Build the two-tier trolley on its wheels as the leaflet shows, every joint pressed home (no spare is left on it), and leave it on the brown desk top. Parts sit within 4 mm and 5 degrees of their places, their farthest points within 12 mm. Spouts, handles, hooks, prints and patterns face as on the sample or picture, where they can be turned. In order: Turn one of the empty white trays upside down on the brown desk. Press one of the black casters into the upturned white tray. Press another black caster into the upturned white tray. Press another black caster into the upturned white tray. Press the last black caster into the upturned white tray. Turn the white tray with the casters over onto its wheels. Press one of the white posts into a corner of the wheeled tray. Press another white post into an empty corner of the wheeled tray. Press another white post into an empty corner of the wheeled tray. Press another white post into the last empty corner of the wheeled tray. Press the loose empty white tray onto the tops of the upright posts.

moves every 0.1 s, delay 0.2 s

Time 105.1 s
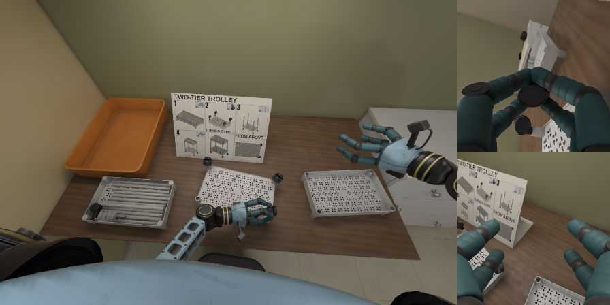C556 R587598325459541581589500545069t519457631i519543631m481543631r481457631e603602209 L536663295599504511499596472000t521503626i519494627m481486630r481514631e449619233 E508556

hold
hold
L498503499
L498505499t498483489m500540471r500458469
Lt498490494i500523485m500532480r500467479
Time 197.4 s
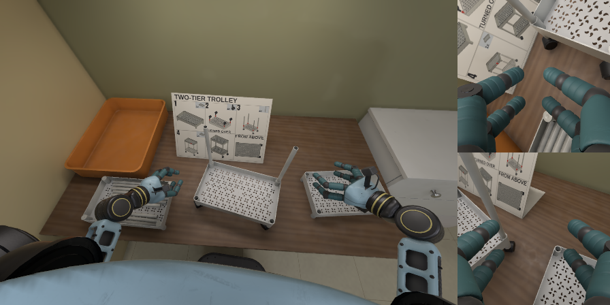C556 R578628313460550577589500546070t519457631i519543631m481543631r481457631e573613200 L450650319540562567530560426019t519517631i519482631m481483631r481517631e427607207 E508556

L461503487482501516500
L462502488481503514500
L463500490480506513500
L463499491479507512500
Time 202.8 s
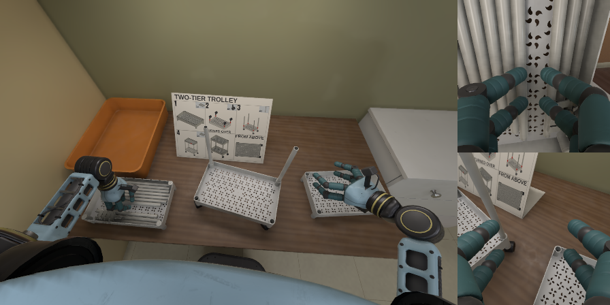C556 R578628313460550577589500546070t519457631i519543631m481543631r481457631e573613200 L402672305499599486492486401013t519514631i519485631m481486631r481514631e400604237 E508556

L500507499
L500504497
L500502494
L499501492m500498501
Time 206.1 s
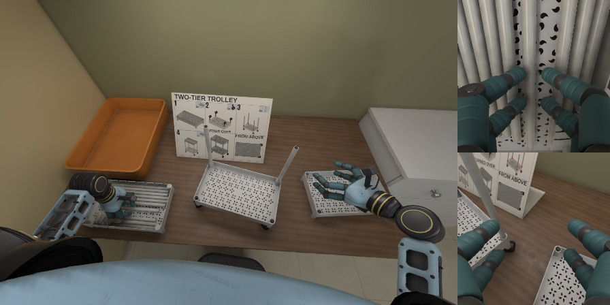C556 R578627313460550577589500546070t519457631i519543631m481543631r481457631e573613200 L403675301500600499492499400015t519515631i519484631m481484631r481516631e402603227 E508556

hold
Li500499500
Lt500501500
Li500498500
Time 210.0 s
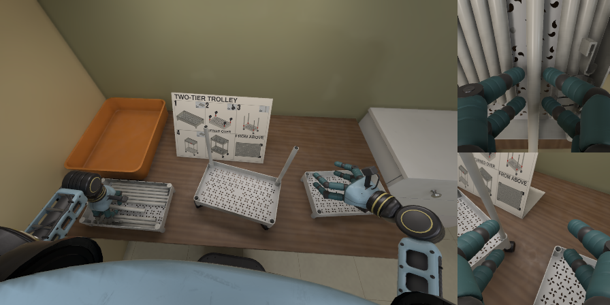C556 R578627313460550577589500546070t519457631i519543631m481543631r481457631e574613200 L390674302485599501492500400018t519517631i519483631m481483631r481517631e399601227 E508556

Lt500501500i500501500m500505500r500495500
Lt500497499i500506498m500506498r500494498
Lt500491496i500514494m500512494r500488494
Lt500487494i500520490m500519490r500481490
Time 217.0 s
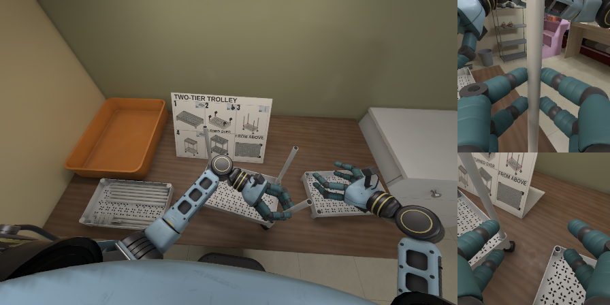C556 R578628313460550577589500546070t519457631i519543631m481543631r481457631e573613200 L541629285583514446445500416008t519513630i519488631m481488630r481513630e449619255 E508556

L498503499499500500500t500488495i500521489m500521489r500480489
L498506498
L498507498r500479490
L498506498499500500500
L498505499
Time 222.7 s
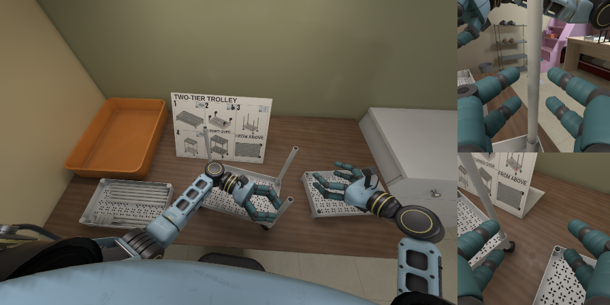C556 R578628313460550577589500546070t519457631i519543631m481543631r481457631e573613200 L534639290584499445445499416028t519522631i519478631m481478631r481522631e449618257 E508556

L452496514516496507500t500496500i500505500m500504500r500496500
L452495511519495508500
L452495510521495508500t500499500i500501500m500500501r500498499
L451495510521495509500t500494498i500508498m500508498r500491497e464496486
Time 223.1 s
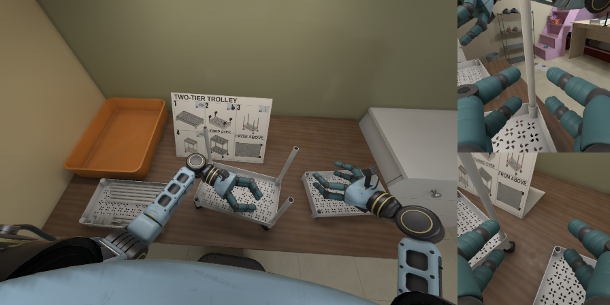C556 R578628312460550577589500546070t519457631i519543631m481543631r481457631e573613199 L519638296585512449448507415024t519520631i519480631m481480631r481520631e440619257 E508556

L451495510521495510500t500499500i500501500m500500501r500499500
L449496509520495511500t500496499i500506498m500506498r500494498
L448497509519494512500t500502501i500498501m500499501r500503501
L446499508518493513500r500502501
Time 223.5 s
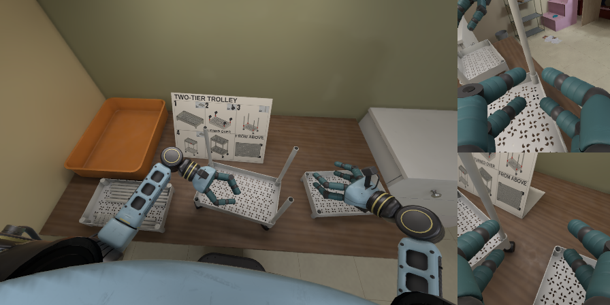C556 R578628313460550577589500546070t519457631i519543631m481543631r481457631e573613200 L503637300586533460452523415015t519516630i519484630m481483631r481515630e427617252 E508556

L445500508516492514500m500498501
L444501508515490515500
L443502507514489515500e471483474
L443504506512488516500e475483472
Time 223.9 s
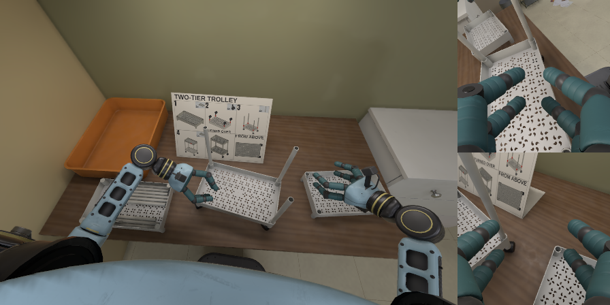C556 R578628313460550577589500546070t519457631i519543631m481543631r481457631e573613200 L484637303582552477455533417018t519517631i519483631m481483631r481517631e414613245 E508556

L443505506510488517500e478483472
L443506505508487518500e481483474
L443507505507486518500
L444508504505486519500
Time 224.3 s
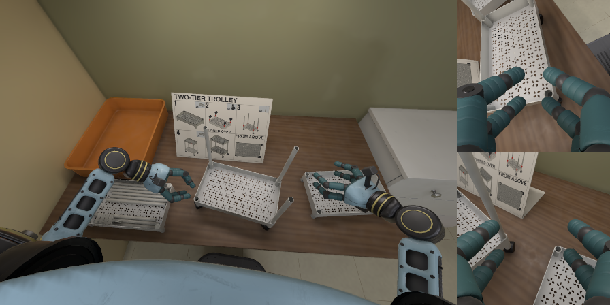C556 R578628313460550577589500546070t519457631i519543631m481543631r481457631e573613200 L465639306572569496460537416018t519517631i519483631m481483631r481517631e405608236 E508556

L445509503503486519500
L447510502501486520500
L448511502499486520500
L451512500497486520500
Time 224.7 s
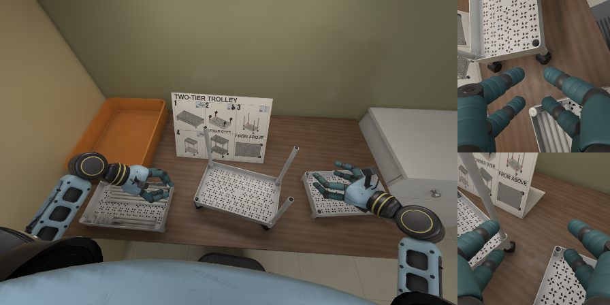C556 R578627313460550577589500546070t519457631i519543631m481543631r481457631e573613200 L446641308556582510466534412018t519517631i519483631m481483631r481517631e400602228 E508556

L453512499495486520500
L456512498492487519500
L458513498491487519500
L459513497489487518500
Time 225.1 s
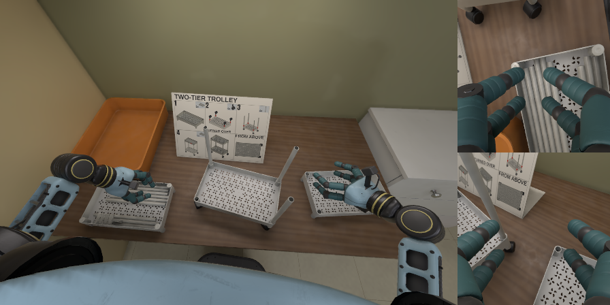C556 R578627313460550577589500546070t519457631i519543631m481543631r481457631e573613200 L429645308534593514474524407018t519517631i519483631m481483631r481517631e397598225 E508556

L461515497489487518500
L463521497490488517500
L468528497491489515500
L478532497494493511500
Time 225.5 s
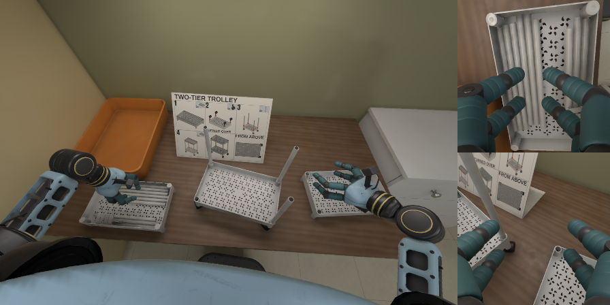C556 R578627313460550577589500546070t519457631i519543631m481543631r481457631e574613200 L415650307513599506485508402018t519517631i519483631m481483631r481517631e393595228 E508556

L488531498
L496522498499499503500
hold
hold
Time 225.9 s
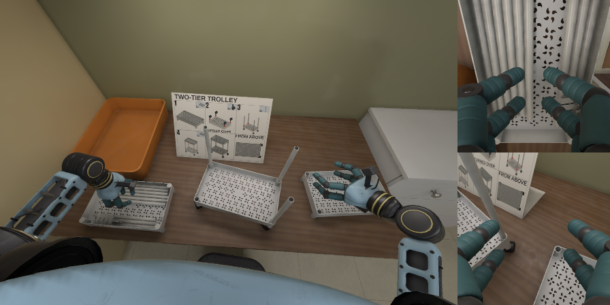C556 R578627313460550577589500546070t519457631i519543631m481543631r481457631e574613200 L407661306501600499492500400018t519517631i519483631m481483631r481517631e393596232 E508556

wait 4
L501500500
hold
hold
L501499500
hold
hold
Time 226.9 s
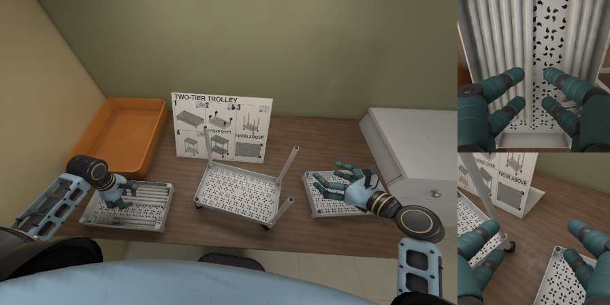C556 R578627313460550577589500546070t519457631i519543631m481543631r481457631e574613200 L408663306500600500492500400018t519517631i519483631m481483631r481517631e393596232 E508556

L501510500496500501500t500497499i500504499m500504499r500496499
L501521501492500501500t500490497i500514495m500515495r500486495
L502528502490500501500t500496499i500506498m500506498r500494498
L502527503490500501500t500490497i500515494m500515494r500485494
L502522502493500501500t500503502i500495503m500494503r500505503
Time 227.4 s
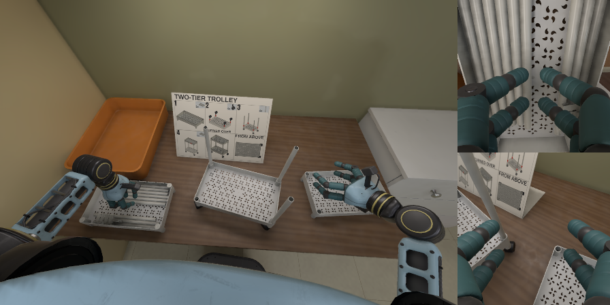C556 R578627313460550577589499546070t519457631i519543631m481543631r481457631e573613200 L408667307500600494492494400006t519512629i519490629m481490629r481510629e393597235 E508556

L501517501m500493503
L501511499499500500500
L500507498
L500503496
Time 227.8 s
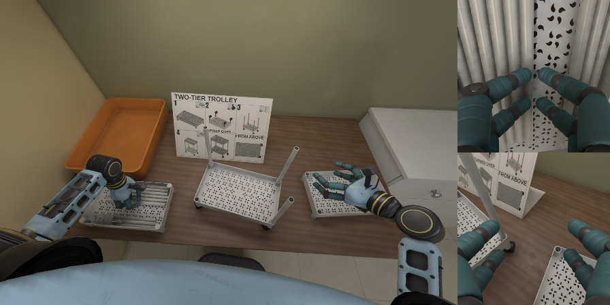C556 R578627312460550577589500546070t519457631i519543631m481543631r481457631e574613200 L408674307499599486492486401005t519512631i519490630m481490630r481510630e396600241 E508556

L500501493
L500500491i500497501m500498501
L499499491m500498501
L499500490
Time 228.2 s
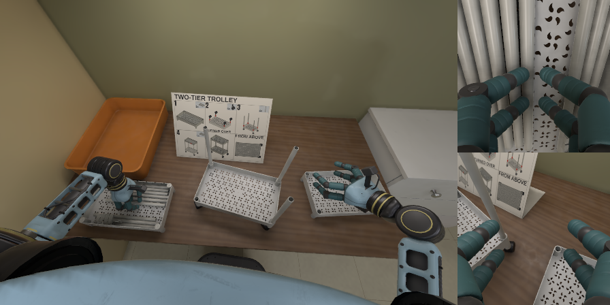C556 R578628313460550577589500546070t519457631i519543631m481543631r481457631e573613200 L408675306499599486492486401010t519514631i519487631m481487631r481513631e396601241 E508556

L499500490
hold
L500499496
L500496498i500499500
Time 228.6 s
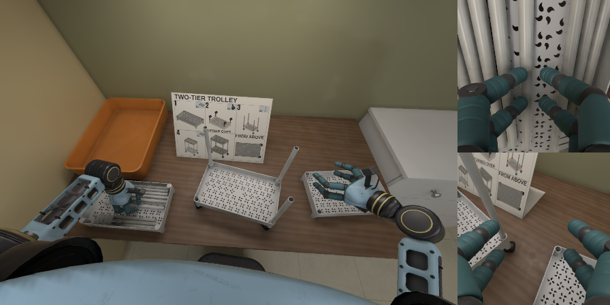C556 R578627313460550577589500546070t519457631i519543631m481543631r481457631e573613200 L408675303499599486492486401012t519514631i519486631m481486631r481513631e395600239 E508556

L500493499
L500485499
L501478499i500501500
L501475499
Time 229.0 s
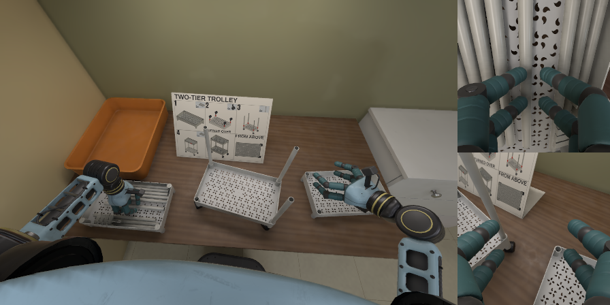C556 R578627313460550577589500546070t519457631i519543631m481543631r481457631e574613200 L408674303499599486492486401012t519514631i519485631m481485631r481513631e395599238 E508556

L500477499
L500485499m500501500
hold
L500497500
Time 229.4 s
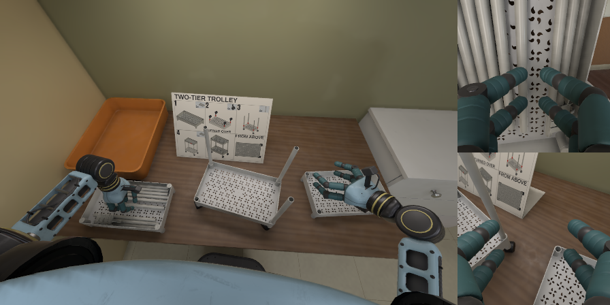C556 R578627313460550577589500546070t519457631i519543631m481543631r481457631e573613200 L408666303499599486492486401011t519514631i519486631m481485631r481513631e393597237 E508556

hold
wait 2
L500508501504500500500t500502500i500498500m500498500r500502500
L499516502508500499500
L499522503511500499500r500502500
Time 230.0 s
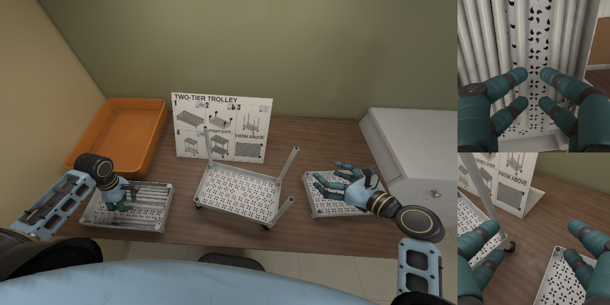C556 R578627313460550577589500546070t519457631i519543631m481543631r481457631e574613200 L408665303499599486492486401011t519514631i519486631m481486631r481513631e393597237 E508556

L499522502511500499500
L499520502508500500500
L500518500
L500514500502500500500
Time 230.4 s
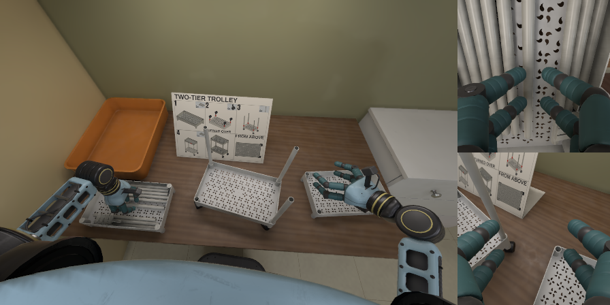C556 R578627313460550577589500546070t519457631i519543631m481543631r481457631e574613200 L407671304500600496492496400015t519516631i519484631m481485631r481515631e394598233 E508556

L500511500
L500508499
L501506499
hold
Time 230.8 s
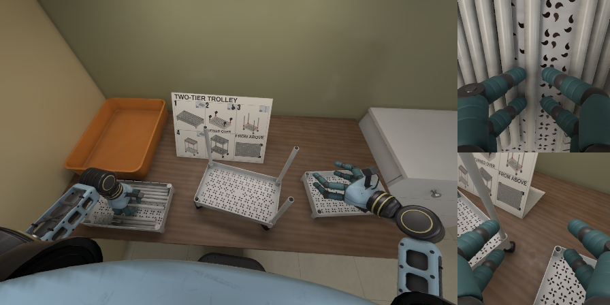C556 R578627313460550577589500546070t519457631i519543631m481543631r481457631e574613200 L407676304500600500492500400015t519516631i519484631m481484631r481516631e396599232 E508556

L500502500
hold
Lm500499500
hold
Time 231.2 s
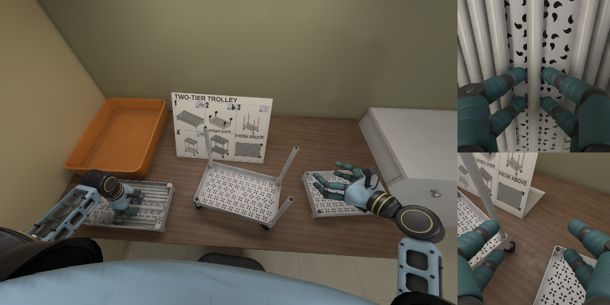C556 R578627313460550577589500546070t519457631i519543631m481543631r481457631e573613200 L407678304500600500492500400015t519516631i519485631m481485631r481516631e396599233 E508556

Li500499500
Lt500495500i500505500m500505500r500495500
hold
Lt500495500i500505500m500505500r500495500
Lt500497498i500505498m500505498r500495498
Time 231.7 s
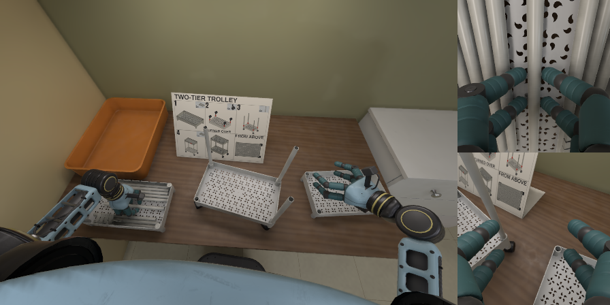C556 R578627313460550577589500546070t519457631i519543631m481543631r481457631e573613200 L407678304500600500492500400013t519515631i519485631m481485631r481515631e396599233 E508556

Lt500492496i500512494m500512494r500488494
Lt500488494i500519491m500519491r500481491
Lt500488495i500520491m500519491r500481491
Li500519491m500519491
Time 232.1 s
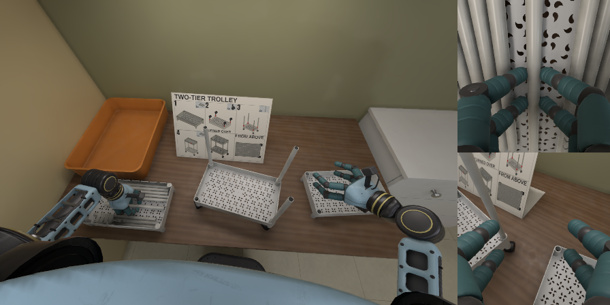C556 R578627313460550577589500546070t519457631i519543631m481543631r481457631e573613200 L407678305500600500492500400010t519513631i519487632m481487632r481513632e396599233 E508556

L500498499
L500493499500500501500
L499489499500500504500
L498487499501500509500
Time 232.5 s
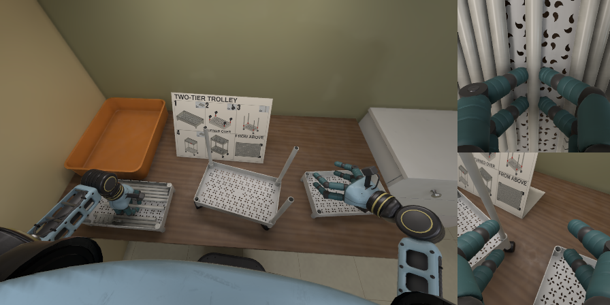C556 R578627313460550577589500546070t519457631i519543631m481543631r481457631e573613200 L407678304500600500492500400008t519512630i519487631m481488631r481512631e396599233 E508556

L491488500501500511500
L481490501501500512500
L471492502501500509500
L464495503
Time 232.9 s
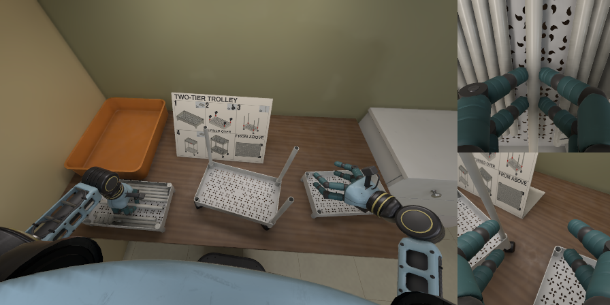C556 R578627313460550577589500546070t519457631i519543631m481543631r481457631e573613200 L405674304491600501492500400008t519512630i519487631m481488631r481512631e395598232 E508556

L464498503
L469502502
L479503501t500494498i500510496m500510496r500491496
Lt500499500i500499500m500499500r500499500
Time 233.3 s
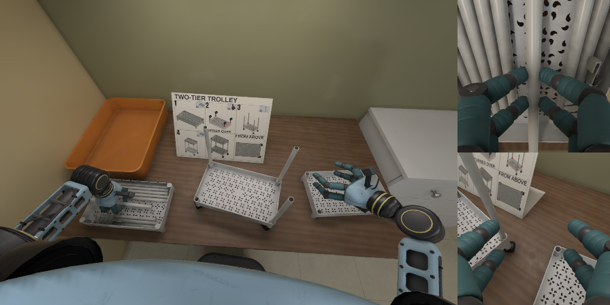C556 R578627313460550577589500546070t519457631i519543631m481543631r481457631e574613200 L395672305485599501492500400008t519512630i519487631m481488631r481512631e392596232 E508556

Lt500502500i500498500m500498500r500502500
Lt500504500i500497500m500497500r500504500
hold
Lt500502500
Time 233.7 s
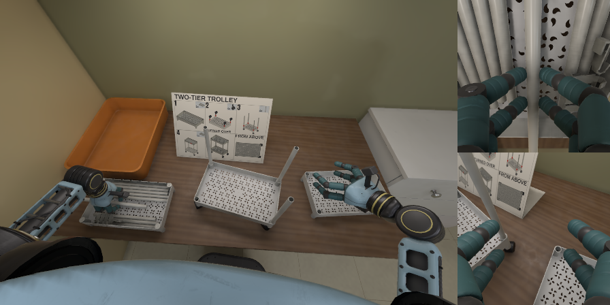C556 R578627313460550577589500546070t519457631i519543631m481543631r481457631e574613200 L390673306485599501492500400011t519513631i519485631m481486631r481513631e392595233 E508556

Lt500501500i500499500m500498500
Lt500501500i500499500r500501500
L500500499i500499500
L500501499
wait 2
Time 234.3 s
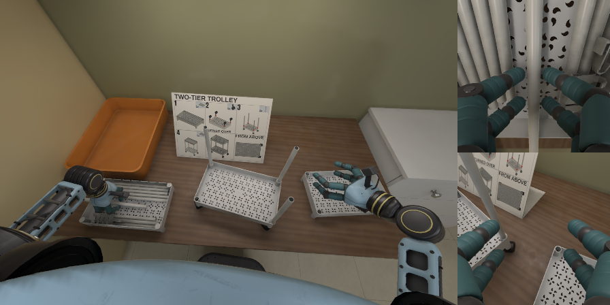C556 R578627313460550577589500546070t519457631i519543631m481543631r481457631e574613200 L390673306485599501492500400017t519517631i519483631m481483631r481517631e392595233 E508556

L501500500
Lt500496500i500505500m500505500r500495500
hold
Lt500496500i500505500m500505500r500495500
Li500501500r500499500
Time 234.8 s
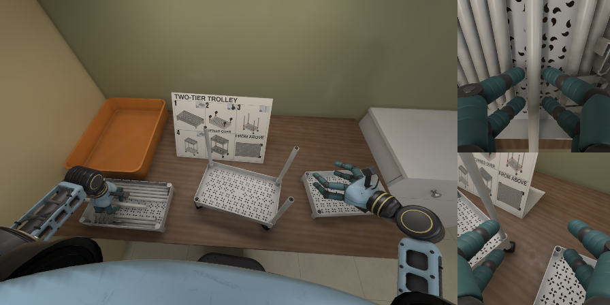C556 R578627313460550577589500546070t519457631i519543631m481543631r481457631e574613200 L390674306485599501492500400016t519516631i519484631m481483631r481516631e392595233 E508556

Lt500496498i500508497m500507497r500493497
Lt500492496i500515493m500514493r500486493
Lt500488494i500520490m500520490r500480490
Lt500489495i500519491m500518491r500481491
Lr500482492
